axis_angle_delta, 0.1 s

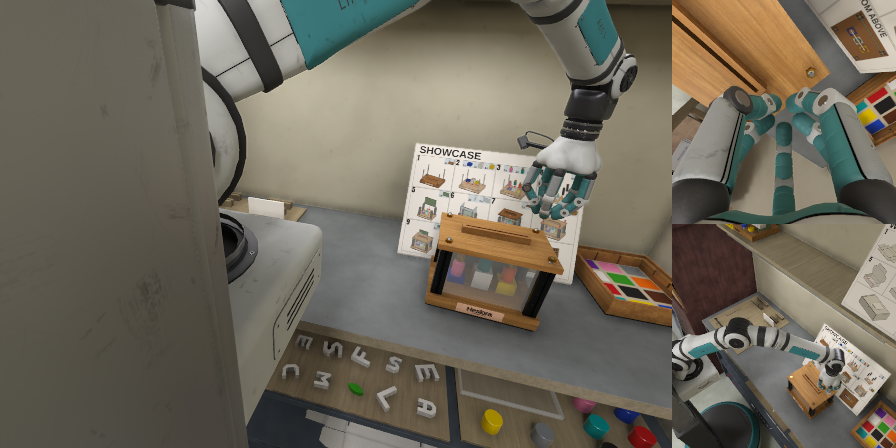R 557 -484 237, 1 0 -100, -19 -98 0, 19, tips 0 -18 146, 16 -6 146, 10 14 146, -10 14 146, -17 -6 147. Base. Camera -133 -192 486, 86 20 -46, 25 -97 6

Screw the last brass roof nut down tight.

position: -1.2 0.2 0.4; rotation: -0.01 0.01 1.00 25.6; gripper: 1.9; thumb: 0.0 0.1 0.0; index: 0.0 0.0 0.0; middle: 0.0 0.0 0.0; ring: 0.0 0.0 0.0; little: 0.0 0.0 0.0
base: 0.0 0.0 0.0
